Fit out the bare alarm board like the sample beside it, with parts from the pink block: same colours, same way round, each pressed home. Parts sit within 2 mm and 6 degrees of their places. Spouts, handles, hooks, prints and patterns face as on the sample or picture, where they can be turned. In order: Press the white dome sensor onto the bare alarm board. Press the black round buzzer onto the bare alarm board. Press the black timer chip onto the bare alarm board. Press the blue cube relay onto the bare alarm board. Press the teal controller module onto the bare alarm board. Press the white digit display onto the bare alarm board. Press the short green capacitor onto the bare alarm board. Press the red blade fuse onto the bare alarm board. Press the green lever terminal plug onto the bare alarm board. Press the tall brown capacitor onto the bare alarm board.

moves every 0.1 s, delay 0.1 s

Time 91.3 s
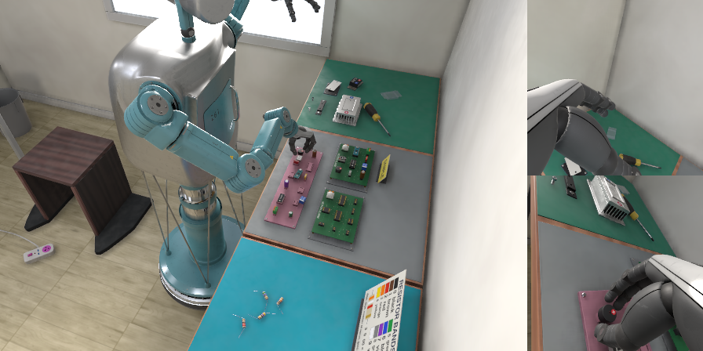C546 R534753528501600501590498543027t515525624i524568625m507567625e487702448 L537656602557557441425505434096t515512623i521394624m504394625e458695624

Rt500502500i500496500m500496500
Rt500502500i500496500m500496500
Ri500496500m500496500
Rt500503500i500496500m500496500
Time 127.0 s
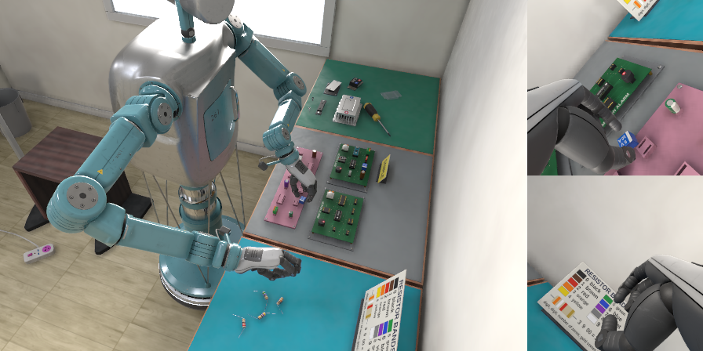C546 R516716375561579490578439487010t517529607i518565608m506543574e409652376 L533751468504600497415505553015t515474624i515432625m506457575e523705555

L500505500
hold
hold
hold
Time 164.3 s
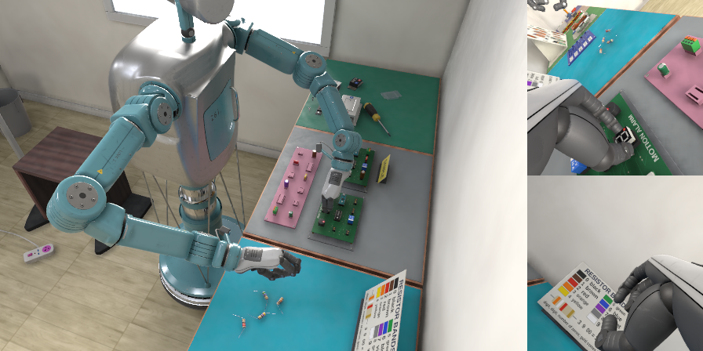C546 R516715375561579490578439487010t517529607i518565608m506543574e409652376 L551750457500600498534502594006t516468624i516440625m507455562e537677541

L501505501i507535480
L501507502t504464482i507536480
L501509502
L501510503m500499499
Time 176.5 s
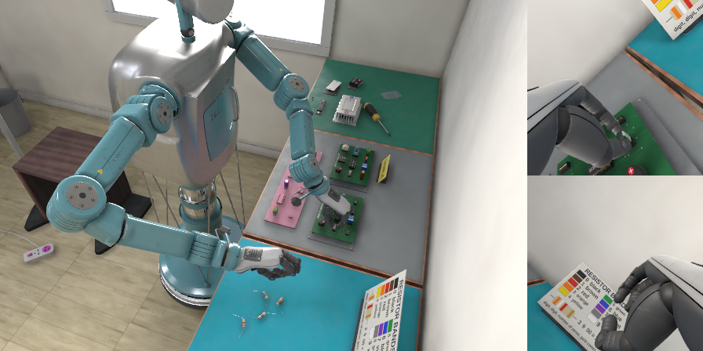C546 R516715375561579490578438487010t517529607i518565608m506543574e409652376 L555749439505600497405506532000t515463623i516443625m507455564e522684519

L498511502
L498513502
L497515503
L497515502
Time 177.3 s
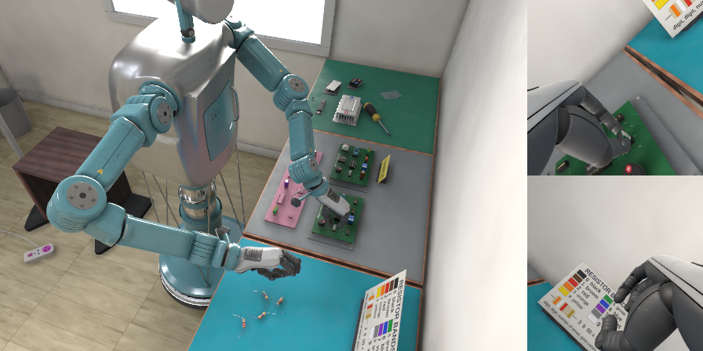C546 R516716375561579490578439487010t517529607i518565608m506543574e409652376 L555750439505600497405506532000t515463623i516443625m507455563e522685519

hold
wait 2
Ri499501501
Rt501494508i498508510
Rt501481516i497523517
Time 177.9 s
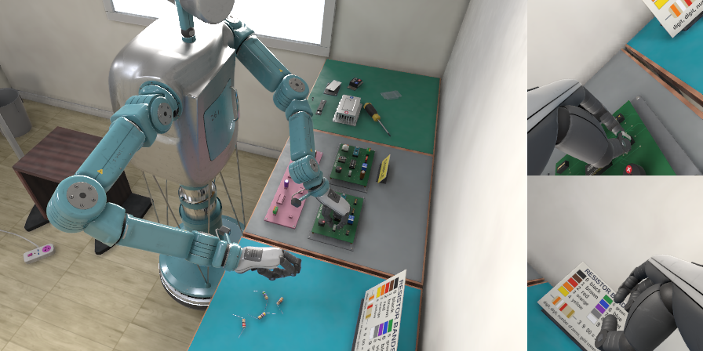C546 R516715375561579490578439487010t517529607i518565608m506543574e409652376 L555750439505600497405506532000t515463623i516443625m507455563e522685519

Rt499467516i498530514 Lt505465481
Rt500470508i500529504
Rt498478500
Rt498489498i501508498
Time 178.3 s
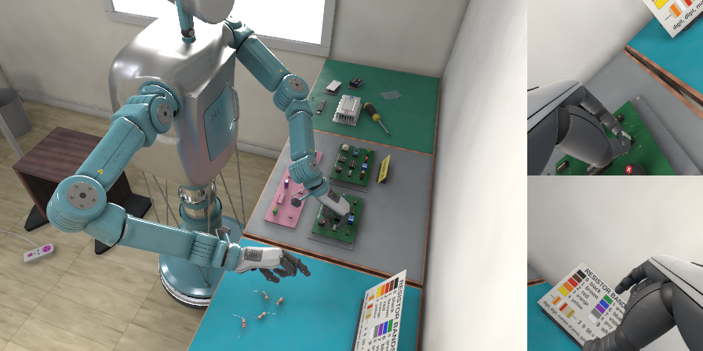C546 R516715375561579490578439487061t518496625i515601625m506544574e409652376 L555750439505600497405506532000t515463623i516443625m507455563e522685519

hold
Ri500501500
hold
hold
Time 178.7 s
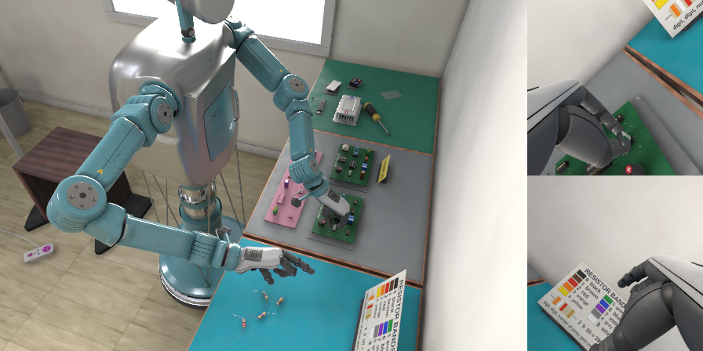C546 R516715375561579490578439487072t515488623i515606623m506544574e409652376 L555750439505600497405506532000t515463623i516443625m507455563e522685519

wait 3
Rt500505501i500495501 L500500500t504469485i507534481
Rt500511502i500488502 L500500501500500501500t502485495i503516494
Rt500516501i500484501 Lt500501500i500499500
Rt500513500i500487500
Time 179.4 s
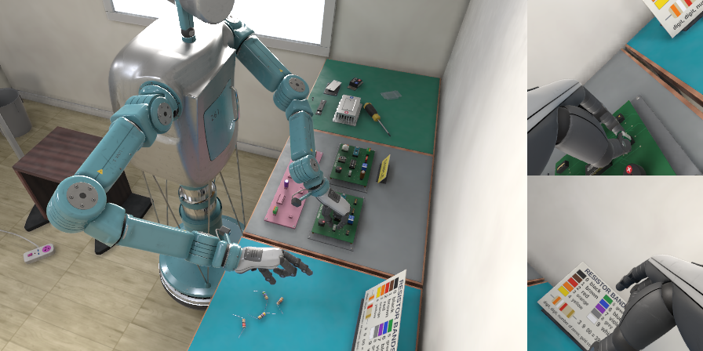C546 R516716375561579490578439487060t516495625i515596625m506544574e409652376 L555750439504600497405505532000t515464624i516442626m507455563e522685519

Rt500510500i500489500 L500500500t500501500i500499500
Rt500511500i500488500 Lt500501500i500499500
Rt500513500i500487500 Lt500503499i499497499
Rt500511500i500488500 Lt500503499i499497499
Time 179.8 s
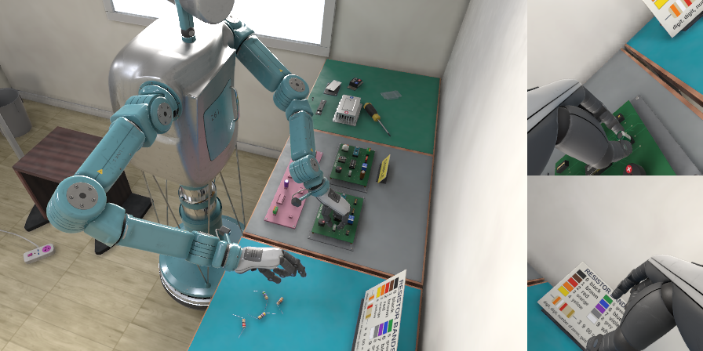C546 R516715375561579490578439487033t516513625i515578625m506544574e409652376 L555750439504600497405505532004t515466624i516439626m507455563e522685519

Rt500509500i500488500
Rt500509500i500488500 Lt500501501m500501505
Rt500509500i500495500 Lt500501501m500501504
Rt500508500i500497500 Lm500501507
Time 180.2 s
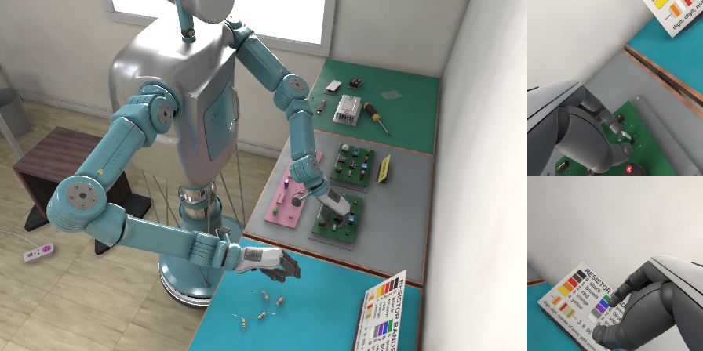C546 R516715375561579490578439487016t516523625i515565626m506544574e409652376 L555750439504600497405505532007t515469623i515437625m507456565e522685519

Rt500511497i501488496m500500499 Li500501500
Rt500502500i500497500m499500500 Lm499499504
Rt500504499i500497499m499500500 Lm499499503
Rt501515496i502488496m500500498 Lm500500503
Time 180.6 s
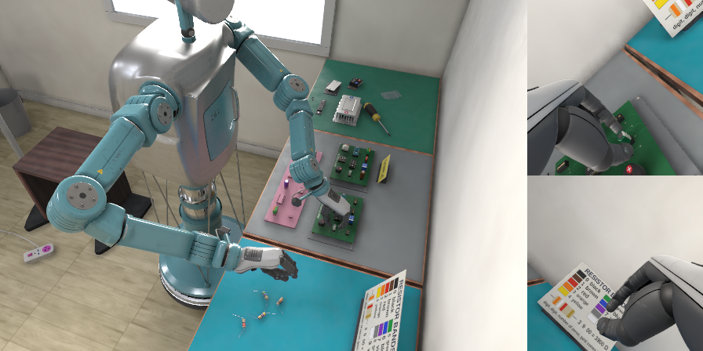C546 R516715375561579490578439487005t516531624i516559625m506544574e409652376 L555750439504600497405505532008t515469624i515437625m506456571e522685519

Rt500500501i500503501m501500500 Lm500500502
Ri499507502 L500499500m500500502
Rt499493502 Lm500500501
Ri499503501 L500498500
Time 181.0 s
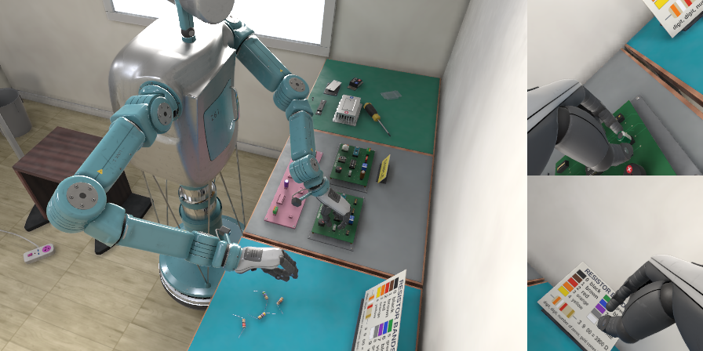C546 R516715375561579490578439487005t515532624i516561625m507544574e409652376 L555749439504600497405505532007t515469624i515437625m506456574e522685519

L500497500
R500500502500499500500 L500496500
R501500506500498501500 L500494500
R502500516500495502500 L500486500
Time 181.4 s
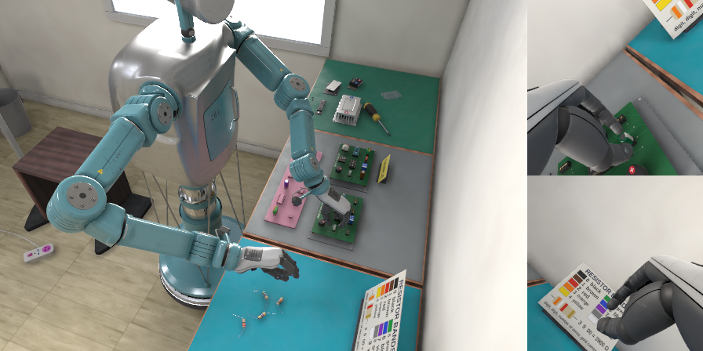C546 R516716376560579491578439488006t515532624i515562626m507544574e409652376 L555748439504600497405505532007t515469624i515437625m506456574e523684520

R504500529501492504500 L500474501
R505499542501488505500 L501463508500500499500
R506499550500485506500 L504456516500501498500e524481521
R506499550500485506500 L506456526499501497500e527481530
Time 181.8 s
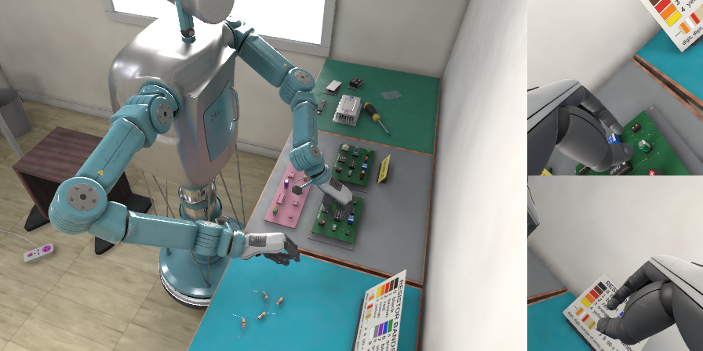C546 R518716392556583500583444501006t515532624i515562626m507544574e410654376 L556734442506600497406507532007t515469624i515437625m506456574e529679525

R506500546500486506500 L508461533499501496500
R506500543499487505500 L508466538499501496500
R506499543499487505500 L509473540499502495500
R506499543499487505500 L510478542498502495500
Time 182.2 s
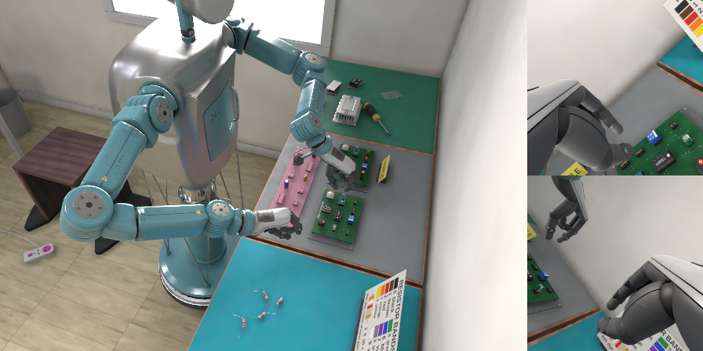C546 R519716408549587509585450515006t515532624i515562626m507544574e412659376 L559720455511599495407512533007t515469624i515437625m506456574e537674537

R506500546499487506500 L510485546498502495500e513492549
R506501551498485507500 L511492551498502494500e510494554
R506502556497483507500 L511498555498502494500e505497559
R506504557497483507500 L512501556498502494500e499499561
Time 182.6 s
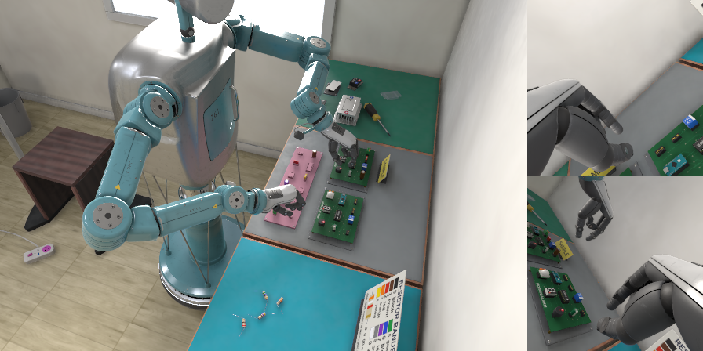C546 R522716429539591515584458533006t515532624i515562626m507544574e421666376 L563715475520598491409522536007t515469624i515437625m506456574e542672558

R507508557497483506500 L512501556497502493500e493498562
R507515557497483506500 L512501556497502493500e488497563
R507521557496483506500e552524515 L512501556498502494500e483496562
R507524557496484506500e553523520 L512501555498502494500e477494561
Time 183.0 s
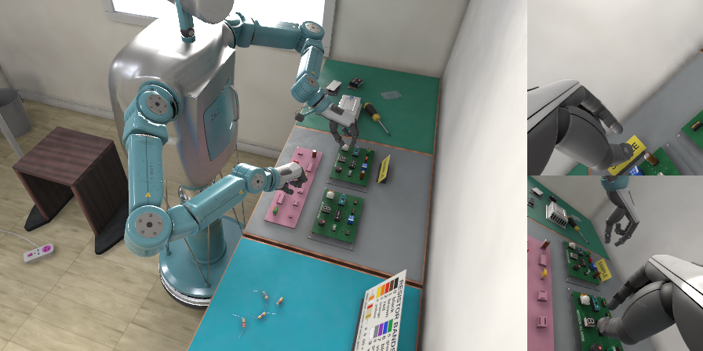C546 R524720453526595519577467555006t515532624i515562626m507544574e439676378 L568715498529595486413532537007t515469624i515437625m506456574e539671584

R508526557496484505500e553521526 L512501556497502493500e471492559
R507527557495484505500 L512501556497502493500e466490557
R507527557495484505500 L512501556497502494500e462487553
R507526558495484504500 L512501556497502494500e460485547
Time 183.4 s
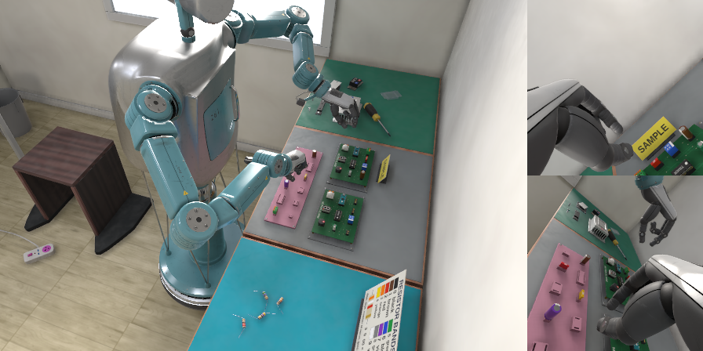C546 R526732477515597517563478574006t515532624i515562626m507544574e461685389 L573715521538591482418542539007t515469624i515437625m506456574e528668609

R507526558495483504500 L512501556496502493500
R507526558494483503500 L513500556496502493500
R506524554494485503500 L513500556496502493500
R505520548495487502500 L512501556497502493500
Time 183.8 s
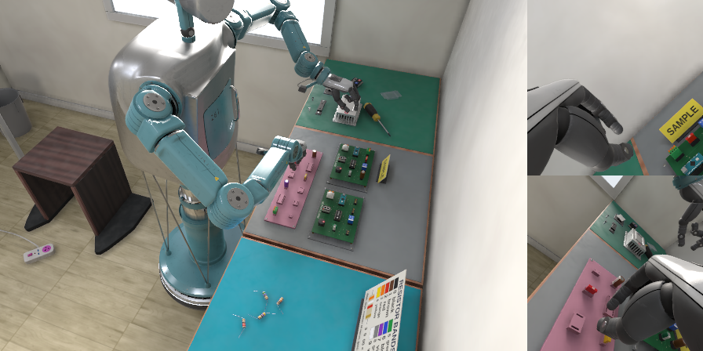C546 R528743501506599511545488589006t515532624i515562626m507544574e480690407 L578714544546585476424552539007t515469624i515437625m506456574e510661626

R504514537496490501500 L511501553497502494500
R503508522498494501500 L510501546497502495500
R501504510499497501500 L507501534498502496500
R501501503500499500500 L504501520
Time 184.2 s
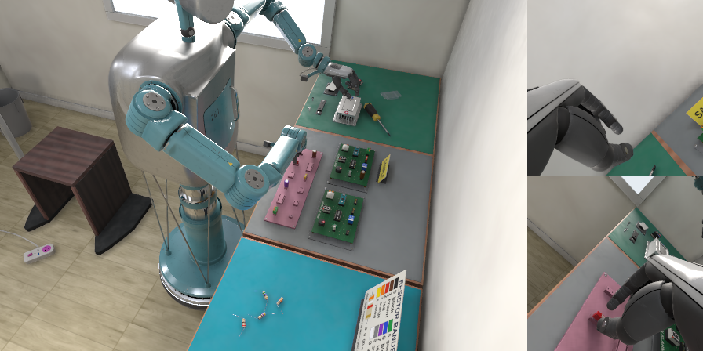C546 R529748514502600506533493594006t515532624i515562626m507544574e490691424 L583715565552580471429559539007t515469624i515437625m506456574e498655633

L502500509
hold
R500500499
hold
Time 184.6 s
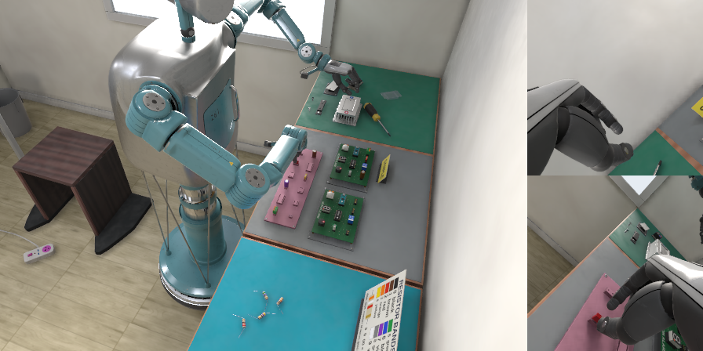C546 R529748514502600506533493594006t515532624i515562626m507544574e490691425 L583715569553580470430560539007t515469624i515437625m506456574e496654634

hold
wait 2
R500501500
R501503500501501500500
R501505500501501501500
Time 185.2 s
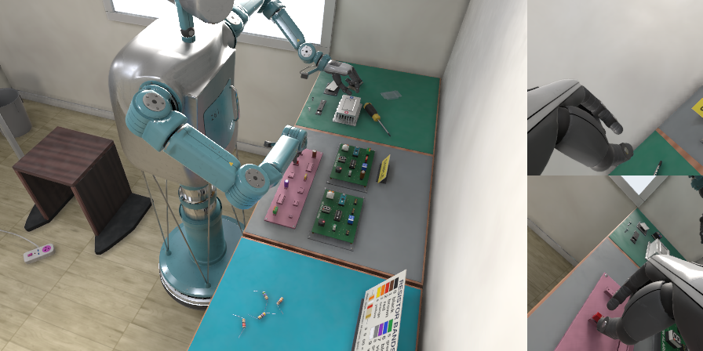C546 R529748514502600507533493594006t515532624i515562626m507544574e490691424 L583715569553580470430561539007t515469624i515437625m506456574e496654634

R501505500
R500505500
R500506500
R500506500
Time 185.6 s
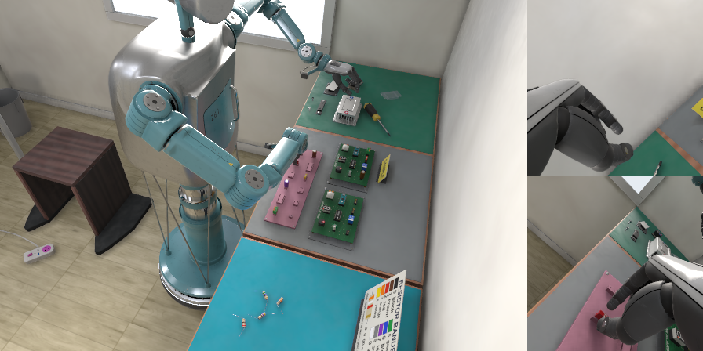C546 R530751514501600507534493594006t515532624i515562626m507544574e489692425 L583715569553580470430561539007t515469624i515437625m506456574e496654634

R500505500
R500504500
hold
hold
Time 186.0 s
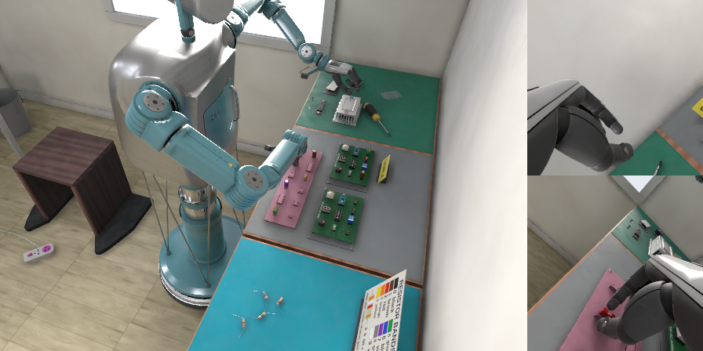C546 R530753514501600507534493594006t515532624i515562626m507544574e489693425 L583715569553580470430561539007t515469624i515437625m506456574e496654634

hold
Rt500505500i501494500
hold
Rt500505500i501494500
Rt500505500i501494500
Rt500504500i501494500
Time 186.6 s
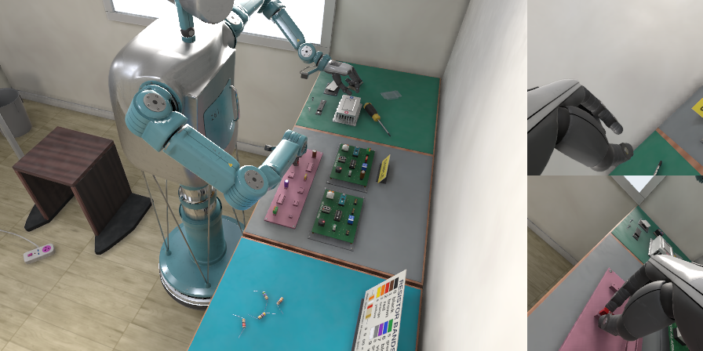C546 R530753514501600507534493594000t515537624i516556626m507544574e489693425 L583715569553580470430561539007t515469624i515437625m506456574e496654634

Rt500501500
Rt501505498i501494497
Rt501510496i501490496m500500497
Rt502514495i502487495
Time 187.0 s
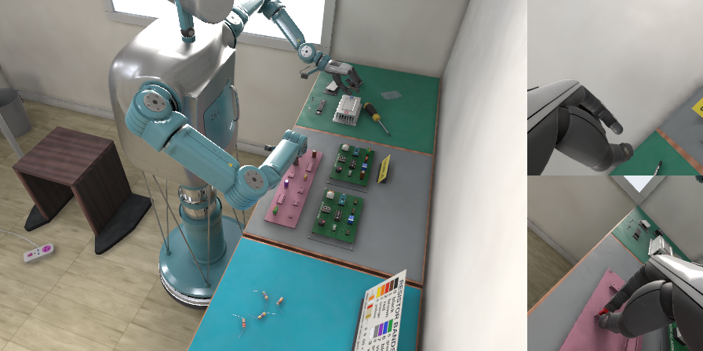C546 R530753514501600507534493594000t515537625i517553626m507544574e489693425 L583715569553580470430561539007t515469624i515437625m506456574e496654634

Rt501513495m500500497
Rm500500497
Rm500500497
Rm500500497
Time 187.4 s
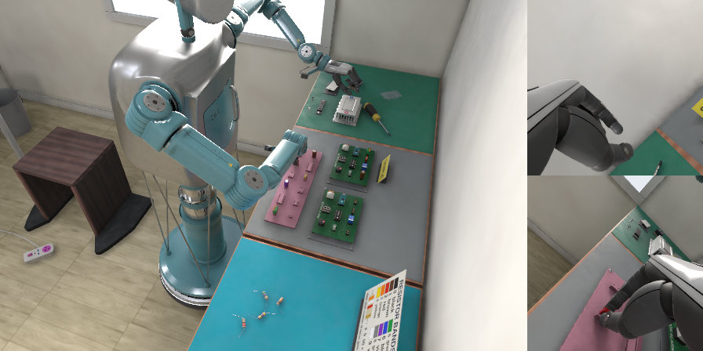C546 R530753514501600507534493594000t515539624i517553626m507544570e489693425 L583715569553580470430561539007t515469624i515437625m506456574e496654634

hold
Rm500500497
hold
R500499500m500500497
R500497500
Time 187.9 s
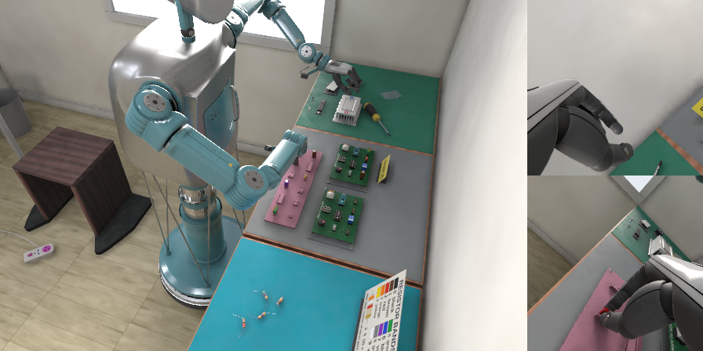C546 R530753514501600507534493594000t515539624i517553626m507544565e489693425 L583715569553580470430561539007t515469624i515437625m506456574e496654634

R500494500
R500491499500501500500t502512496m500501499
R502483497500502500500
R505475494500505500500
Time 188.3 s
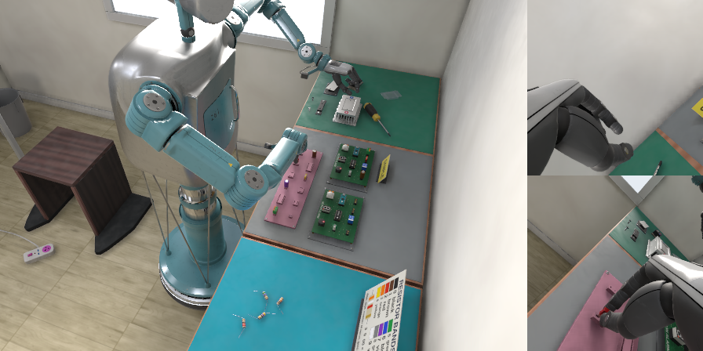C546 R530748514502600507535493593000t515539624i517553626m507544563e489691424 L583715569553580470430561539007t515469624i515437625m506456574e496654634

R511475485500512500500
R518480474500520500500
R525489463500528500500
R530496457500533499500
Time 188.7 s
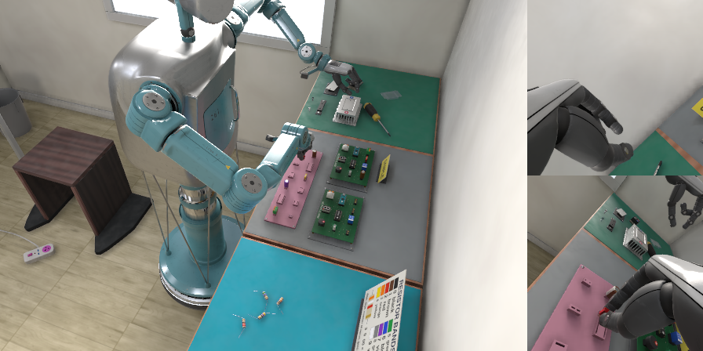C546 R536740506503600507554492584000t515539624i517552626m507545563e489689419 L583715569553580470430561539007t515469624i515437625m506456574e496654634

R533500455500535499500e486508486
R533501454501536499500e489507491
R533500454501536499500
R533500454500536499500
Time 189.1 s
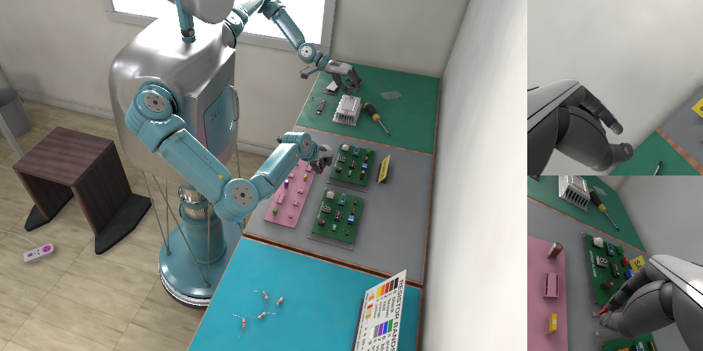C546 R551740485508600505590491542000t515539624i517552626m507545563e482693413 L583715569553580470430561539007t515469624i515437625m506456574e496654634

R533500454500537500500
R533501455500536499500
R531501457499534499500
R529501460499532499500e511498514
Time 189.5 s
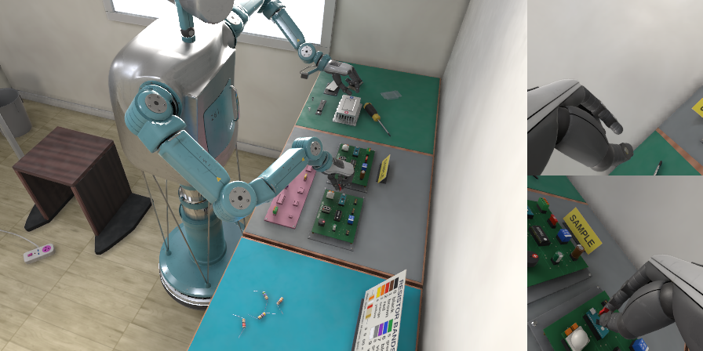C546 R563740468510600501600490498000t515539624i517552626m507545563e482695415 L583715569553580470430561539007t515469624i515437625m506456574e496654634

R522504470499525500500
R515508480499516500500
R508514491500508500500
R503518497500503499500
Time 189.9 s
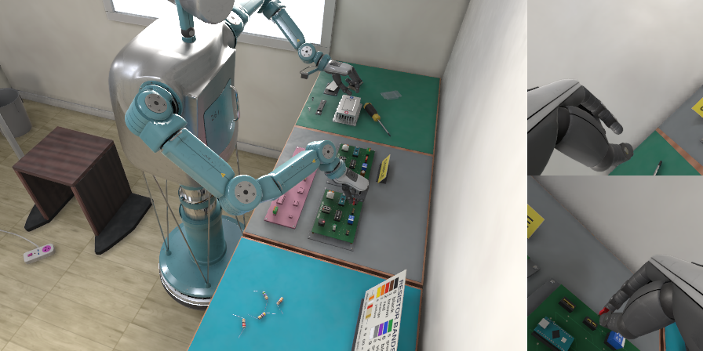C546 R572742456509600498594490467000t515539624i517552626m507545563e485694420 L583715569553580470430560539007t515469624i515437625m506456574e496654634

R500516500
R500510501
Rt503513496
hold
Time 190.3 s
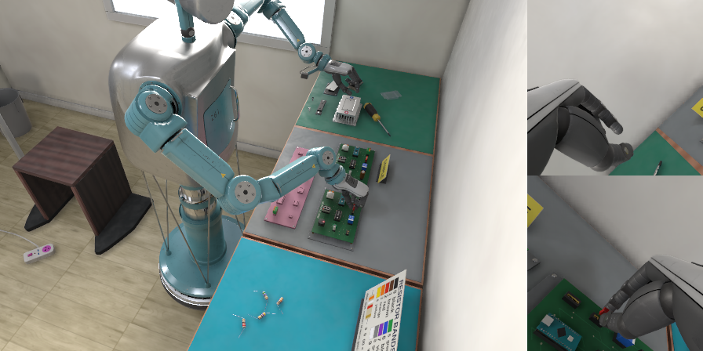C546 R572748456510599497593490466000t515539624i517552626m507545563e485697422 L583715569553580470430561539007t515469624i515437625m506456574e496654634

hold
R500501500500503500500
R500501500500506500500
R500501501499507501500
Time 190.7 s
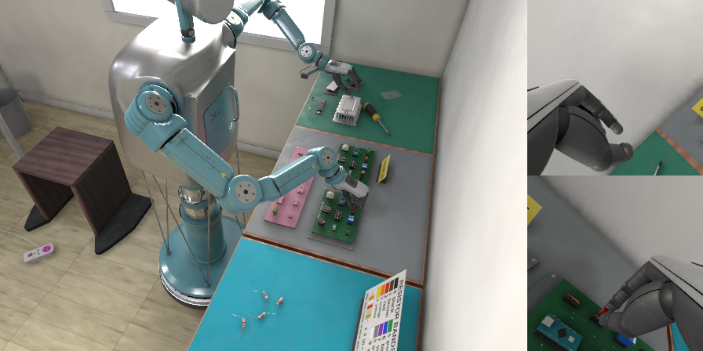C546 R572748456510599497592490462000t516539624i517553626m507545563e485697423 L583715569553580470430561539007t515469624i515437625m506456574e496654634

R500500501499507501500
R500500500499507500500
R500500500500507500500
R500501500
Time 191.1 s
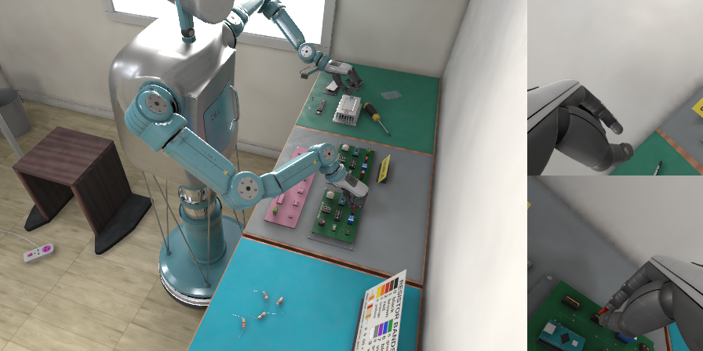C546 R572748456509599495588490454000t516539624i517553626m507545563e486697426 L583715569553580470430561539007t515469624i515437625m506456574e496654634

hold
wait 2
R500500500499500500500
R500501500
R500502500
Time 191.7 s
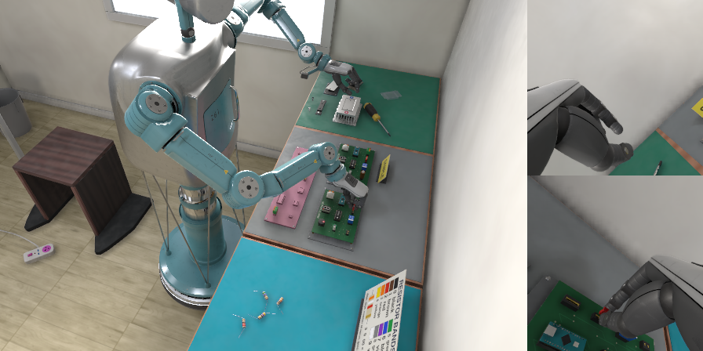C546 R572748456509599494587490452000t516539624i517553626m507545563e487697428 L583715569553580470430561539007t515469624i515437625m506456574e496654634

R500504500
R500504500
R499504500
R499504500
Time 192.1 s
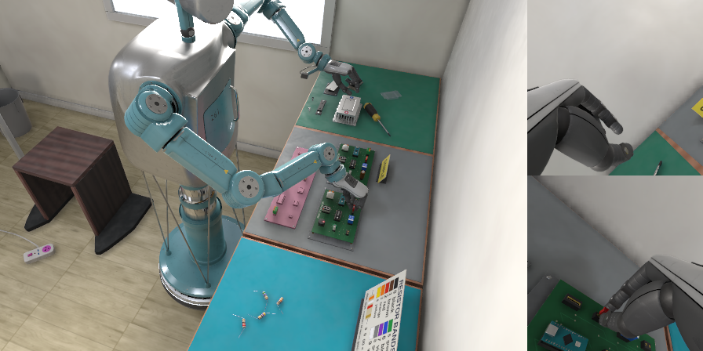C546 R572749456509599494587489452000t516539624i517553626m507545563e487697428 L583715569553580470430561539007t515469624i515437625m506456574e496654634

hold
hold
R499503499500500501500t504515494i502484493
Rt505526488i504474487
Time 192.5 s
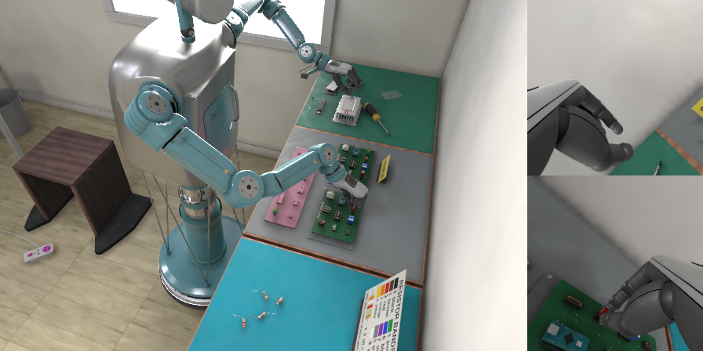C546 R572749456509599494587489452000t516540624i517553626m507545563e487698428 L583715569553580470430561539007t515469624i515437625m506456574e496654634

Rt506532483i506468481
R499505499
R498507499i507467481
R497509500
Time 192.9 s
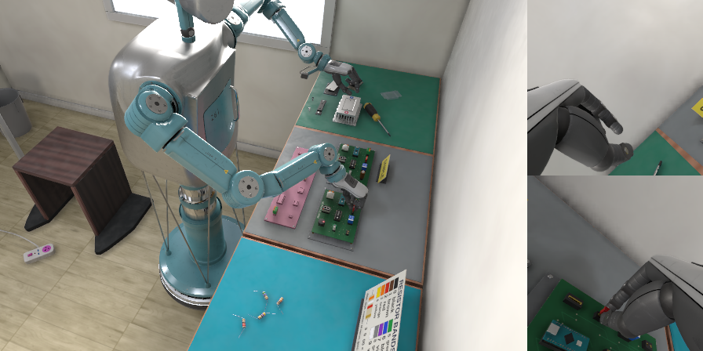C546 R572750456509599494587490452000t515541624i517552626m507545563e487698428 L583715569553580470430561539007t515469624i515437625m506456574e496654634

R497511499
R497513499
R496514499
L501500500
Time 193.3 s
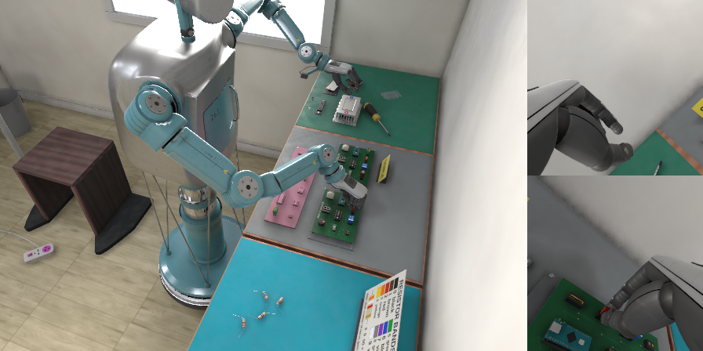C546 R572750457510599494587489453000t515542623i516553626m507545563e486698428 L583715569553580470431561539007t515469624i515437625m506456574e496654634

R497510498t504530484i507466480
R500501499500500501500
R500501498
L500500499
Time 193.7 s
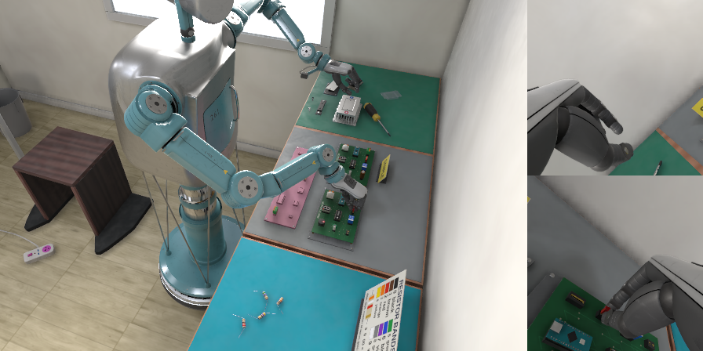C546 R572750457509599494587489453000t514542623i517553626m507545563e486698428 L583715569553580470430560539007t515469624i515437625m506456574e496654634

hold
hold
hold
R499502498500501501500t506533481i508463477
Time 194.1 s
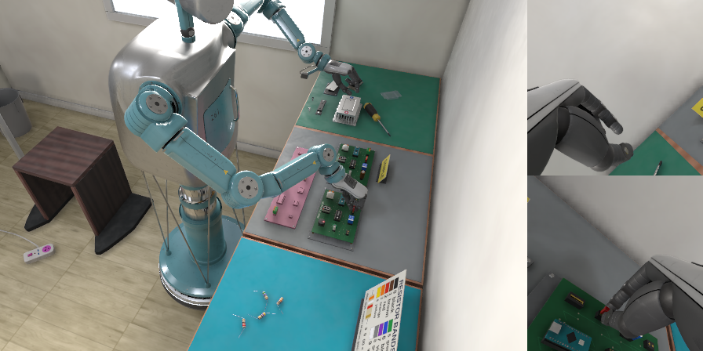C546 R572750457509599494587489453000t514542623i517553626m507545563e486698428 L583715569553580470430561539007t515469624i515437625m506456574e496654634

R498502496500501502500t506534480
R498503495i508462476
R498505496
R497508497
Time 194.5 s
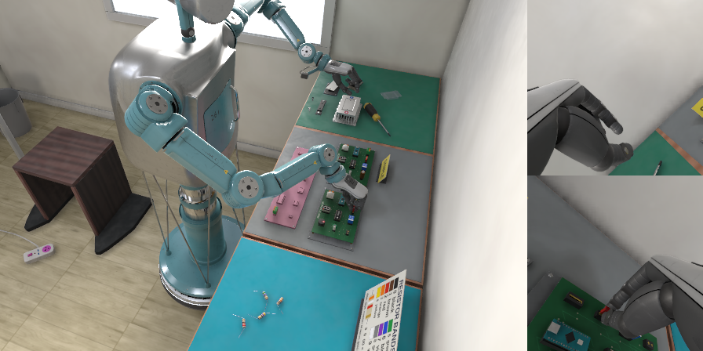C546 R572750456508600495587490452000t515542623i517553626m507545563e486698428 L583715569553580470430561539007t515469624i515437625m506456574e496654634

R496510497
R496512497
R496514498
R495516498
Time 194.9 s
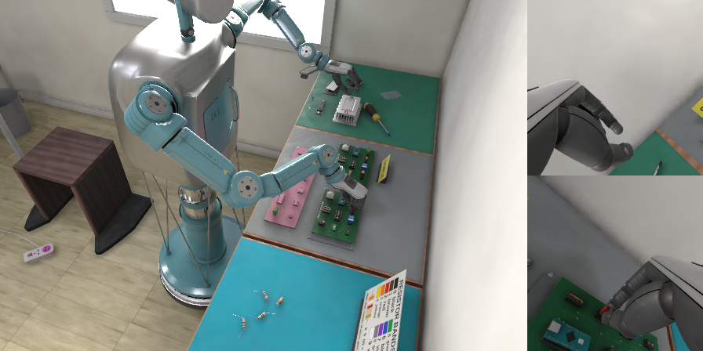C546 R572750456509599495587489452000t515542623i517553626m507545563e486698428 L583715569553580470431561539007t515469624i515437625m506456574e496654634

R495518498
R495518498
R495515498
R501501499500500500500
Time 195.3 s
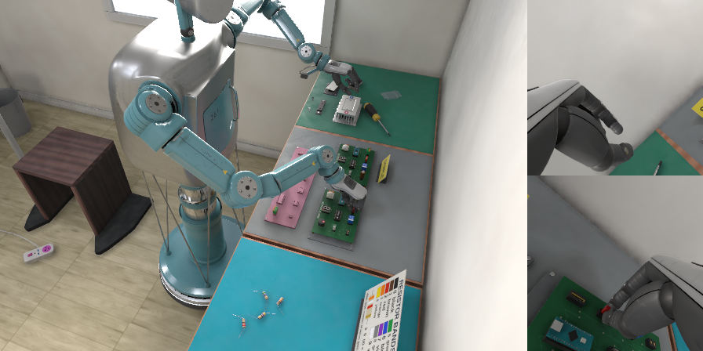C546 R572751457510599494587489452000t514543623i517554626m507545563e486699429 L583715569553580470431561539007t515469624i515437625m506456574e496654634

hold
hold
hold
hold
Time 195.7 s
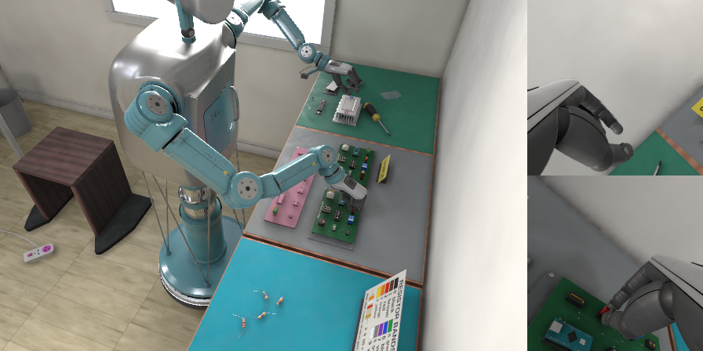C546 R572751456510599494587488452000t514542623i517553626m507545563e486699428 L583715568553580470430561539007t515469624i515437625m506456574e496654634

hold
Rt503518492i504479491
Rt500501500i500499500
Rt500499500i500501500
Rt500499500i500501500
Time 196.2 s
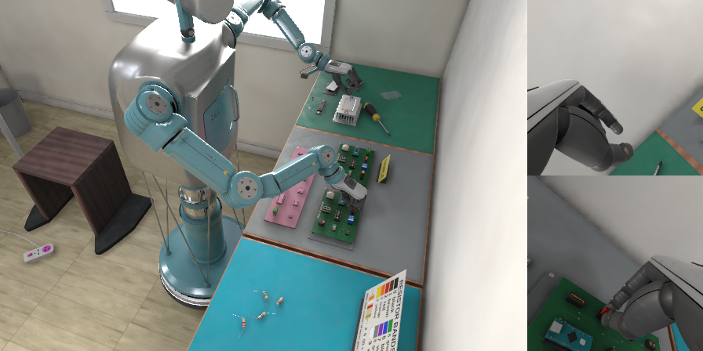C546 R572751457510599494587489452000t514540623i516554626m507545563e486699429 L583715569553580470431561539007t515469624i515437625m506456574e496654634

Rt500499499i500501499
Rt500498499i500502499
R500501500t501491500i499510499m500500502
Rt501486501i499513499m500499507
